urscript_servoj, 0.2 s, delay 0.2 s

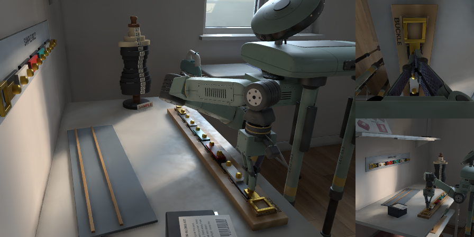R joints 2 114 -69 111 -60 99 26, 423 352 69, 0 0 -100, 100 0 0, 0. Torso joints 447. Base. Camera 809 946 514, -26 -89 -37, -96 27 2
servoj([0.0363, 1.9857, -1.2090, 1.9453, -1.0484, 1.7237, 0.4529])
rq_move(255)
set_torso([0.447])
set_base([0.000, 0.000, 0.0000])

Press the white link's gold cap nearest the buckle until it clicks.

servoj([0.2101, 1.9567, -1.1032, 2.0988, -0.9966, 1.7420, 0.4574])
rq_move(254)
set_torso([0.448])
set_base([0.000, 0.000, -0.0003])
